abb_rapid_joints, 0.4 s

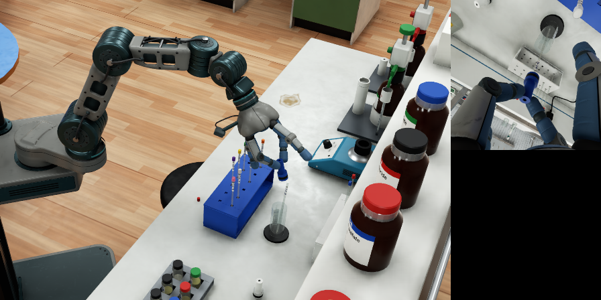R joints 42 -18 16 81 24 45 -78, 627 -428 249, 39 -49 -78, 84 54 8, 9, tips 0 -15 156, 97 0 156, 0 13 156, -98 0 156. Torso joints 580. Camera 99 -1512 1253, 26 73 -63, 95 -30 4
MoveAbsJ [42.4,-17.8,16.3,81.0,23.6,44.8,-78.0], vmax, fine, tool0;
g_MoveTo 9.5;
Set_thumb [0.0,-15.1,156.2];
Set_index [97.1,0.0,156.2];
Set_middle [0.0,13.4,156.4];
Set_ring [-97.6,0.0,155.7];
Set_torso [580.1];

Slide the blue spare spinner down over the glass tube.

MoveAbsJ [42.3,-17.6,17.6,80.3,23.1,44.2,-77.7], vmax, fine, tool0;
g_MoveTo 0.0;
Set_thumb [0.0,-5.3,150.6];
Set_middle [0.0,-2.8,146.8];
Set_ring [-97.3,0.0,155.9];
